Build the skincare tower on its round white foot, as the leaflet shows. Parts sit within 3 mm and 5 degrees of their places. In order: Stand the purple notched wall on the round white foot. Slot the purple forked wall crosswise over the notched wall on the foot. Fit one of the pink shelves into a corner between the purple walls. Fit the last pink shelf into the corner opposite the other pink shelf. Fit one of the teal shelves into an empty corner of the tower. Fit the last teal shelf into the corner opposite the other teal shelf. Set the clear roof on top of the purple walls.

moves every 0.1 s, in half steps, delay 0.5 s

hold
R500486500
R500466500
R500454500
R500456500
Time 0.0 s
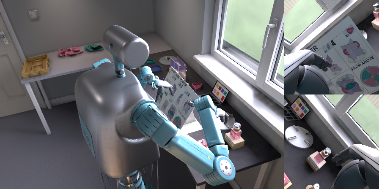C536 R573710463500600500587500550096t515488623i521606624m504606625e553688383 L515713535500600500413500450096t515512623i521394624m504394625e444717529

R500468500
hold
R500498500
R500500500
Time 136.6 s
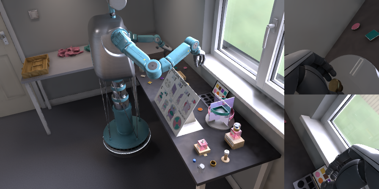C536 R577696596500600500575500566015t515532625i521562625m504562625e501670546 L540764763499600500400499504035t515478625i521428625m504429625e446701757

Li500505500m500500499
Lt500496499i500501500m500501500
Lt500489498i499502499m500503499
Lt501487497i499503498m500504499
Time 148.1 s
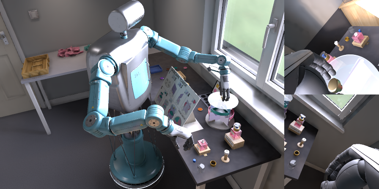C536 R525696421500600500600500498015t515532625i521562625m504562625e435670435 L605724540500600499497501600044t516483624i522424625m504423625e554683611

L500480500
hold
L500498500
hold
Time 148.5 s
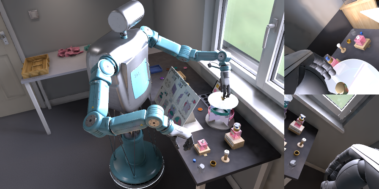C536 R525696421500600500600500498015t515532625i521562625m504562625e435670435 L605716540501600499497501600045t515483624i522424625m504423625e556680611

L500500500
hold
hold
L500502500
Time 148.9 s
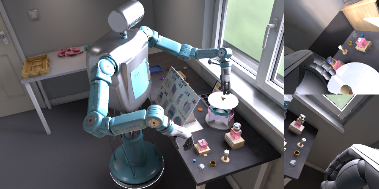C536 R525696421500600500600500498015t515532625i521562625m504562625e435670435 L605711540500600499497501600045t515483624i522424625m504423625e556679611

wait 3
L494496514t500505500i500494500m500495500
L488492535t500511500i500488500m500489500
L481488556t500516500i499484500m500484500
L475484572t500514500i499487500m500487500
L472482583
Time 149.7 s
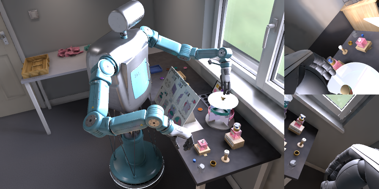C536 R525696421500600500600500498015t515532625i521562625m504562625e435670435 L605711540500600499497501600045t515483624i522424625m504423625e556679611

L472480587i500497500
L472480583
L476484574
L483488555
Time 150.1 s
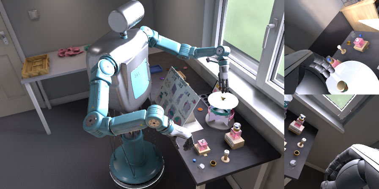C536 R525696421500600500600500498015t515532625i521562625m504562625e435670435 L603710547501600499497501600064t515492625i521413625m504413625e555681618

L487492537
L494496519
hold
hold
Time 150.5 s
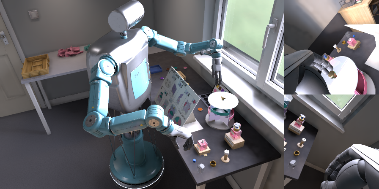C536 R525696421500600500600500498015t515532625i521562625m504562625e435670435 L597706565501600499497501600080t515501625i521406625m504406625e551682636

hold
hold
hold
hold
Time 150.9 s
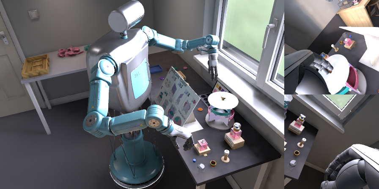C536 R525696421500600500600500498015t515532625i521562625m504562625e435670435 L594704574501600499497501600080t515501625i521406625m504406625e548681644

hold
hold
hold
hold
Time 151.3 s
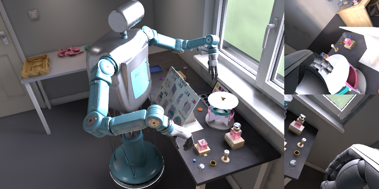C536 R525696421500600500600500498015t515532625i521562625m504562625e435670435 L594704574500600499497501600080t515501625i521406625m504406625e548681644

hold
hold
hold
hold
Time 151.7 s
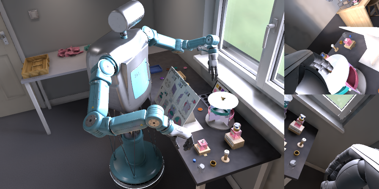C536 R525696421500600500600500498015t515532625i521562625m504562625e435670435 L594704574500600499497501600080t515501625i521406625m504406625e548681644

done
